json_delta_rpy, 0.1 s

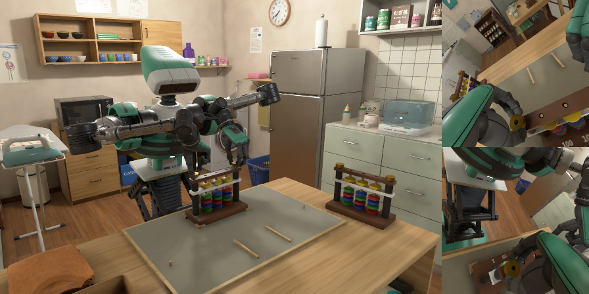R 438 -106 189, 0 0 -100, -63 77 0, 23, tips 14 28 124, 24 66 125, 6 66 125, -10 41 65, -21 40 59. L 436 72 189, -1 -1 -100, -99 -16 1, 21, tips 16 -29 124, 24 -64 125, 7 -66 125, -10 -40 64, -21 -39 58. Base. Camera 1298 -607 557, -78 56 -27, 59 81 -2

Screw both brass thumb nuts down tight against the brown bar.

{"right": {"position": {"x": -0.2, "y": 0.4, "z": 0.0}, "rotation": {"roll": 0.1, "pitch": 0.0, "yaw": -11.2}, "grip": 0.08, "thumb": {"thumb_x": 0.3, "thumb_y": 2.1, "thumb_z": -0.6}, "index": {"index_x": -0.2, "index_y": -1.6, "index_z": -0.2}, "middle": {"middle_x": 0.0, "middle_y": -1.1, "middle_z": -0.2}, "ring": {"ring_x": 0.0, "ring_y": 0.0, "ring_z": -1.2}}, "left": {"position": {"x": -0.4, "y": 0.4, "z": 0.0}, "rotation": {"roll": -0.2, "pitch": -0.1, "yaw": -11.3}, "grip": 0.07, "thumb": {"thumb_x": -0.1, "thumb_y": -1.6, "thumb_z": -0.6}, "ring": {"ring_x": 0.0, "ring_y": 0.0, "ring_z": -1.2}}}
